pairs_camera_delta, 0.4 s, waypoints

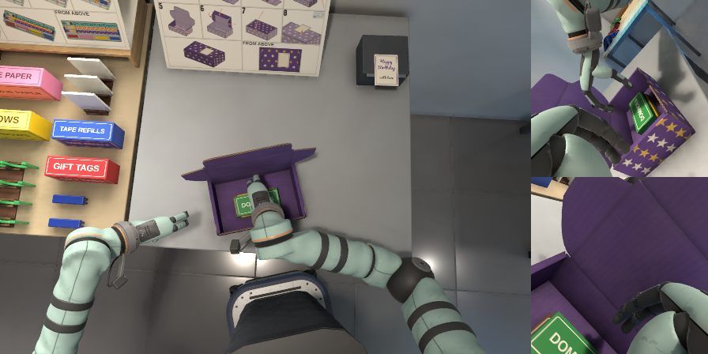R -20 51 874, -1 15 99, -22 -96 15, 52, tips 13 5 105, 18 70 106, 4 70 105. L -204 106 835, 14 -2 99, -91 39 13, 30, tips 13 -18 104, 18 -61 105, 4 -60 105. Base. Camera 1745, 0 -19 -98

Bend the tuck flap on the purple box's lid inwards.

R: position x=+10 y=-41 z=-142 rotation rx=+18.7 ry=-7.3 rz=-7.7 grip=+13 thumb thumb_x=+0 thumb_y=-5 thumb_z=+0 index index_x=+0 index_y=+8 index_z=+0 middle middle_x=+0 middle_y=+8 middle_z=+0 | L: position x=+0 y=+0 z=+0 grip=-1 thumb thumb_x=+0 thumb_y=-1 thumb_z=+0 index index_x=+0 index_y=+0 index_z=+0 middle middle_x=+0 middle_y=+0 middle_z=+0 | base forward=+0 left=+0 turn_left=+0.0
